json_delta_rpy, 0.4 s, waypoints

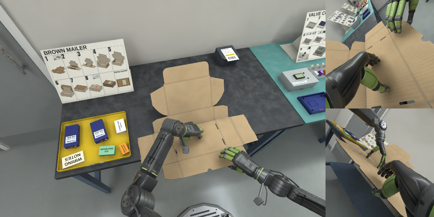R 373 -81 19, 50 33 -80, 66 46 59, 48, tips 15 14 124, 21 76 125, 4 77 125, -13 78 121, -27 80 109. L 510 44 16, 1 0 -100, -15 99 -1, 85, tips 15 3 125, 21 -97 126, 3 -96 124, -13 -97 122, -28 -97 106. Base. Camera 198 252 848, 53 -11 -84, -22 -97 -1

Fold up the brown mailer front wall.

{"right": {"position": {"x": 22.6, "y": 1.5, "z": 43.5}, "rotation": {"roll": -2.8, "pitch": 4.3, "yaw": 0.2}, "grip": 0.37, "thumb": {"thumb_x": -0.2, "thumb_y": 5.7, "thumb_z": 0.0}, "index": {"index_x": 0.0, "index_y": 0.2, "index_z": 0.0}, "middle": {"middle_x": 0.0, "middle_y": -0.5, "middle_z": -0.4}, "ring": {"ring_x": 0.0, "ring_y": -0.1, "ring_z": 0.0}, "little": {"little_x": 0.1, "little_y": -0.1, "little_z": 0.0}}, "left": {"position": {"x": -1.3, "y": 0.5, "z": -10.8}, "rotation": {"roll": 0.9, "pitch": 1.0, "yaw": 0.0}, "grip": 0.89, "thumb": {"thumb_x": 0.0, "thumb_y": -0.9, "thumb_z": 0.1}, "index": {"index_x": -0.1, "index_y": 0.5, "index_z": 0.0}, "middle": {"middle_x": 1.0, "middle_y": -3.0, "middle_z": 2.0}, "ring": {"ring_x": 0.1, "ring_y": 0.8, "ring_z": -0.1}, "little": {"little_x": 0.1, "little_y": -0.1, "little_z": 0.1}}, "base": {"forward": 0.0, "left": 0.1, "turn_left": 0.0}}
